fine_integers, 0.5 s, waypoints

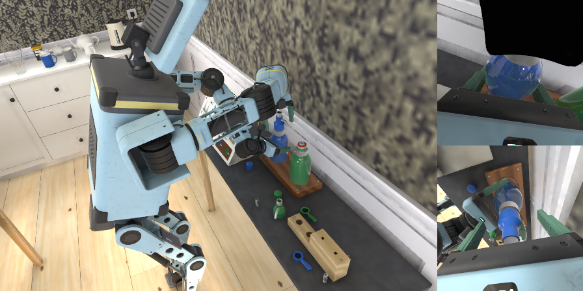R 577 -23 217, 0 -23 -97, 100 0 0, 110. L 584 -22 101, 90 18 -39, 19 -98 -1, 83. Base. Camera -18 -924 941, 26 75 -61, 91 -40 -11
57704,-2281,21652,20983,20989,-2458,11000,58410,-2241,10140,-25186,-2384,-16589,8315,0,0,0

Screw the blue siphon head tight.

57649,-2536,21602,22142,22147,-113,11000,58425,-2259,10149,-25191,-2360,-16559,7319,18,13,-2
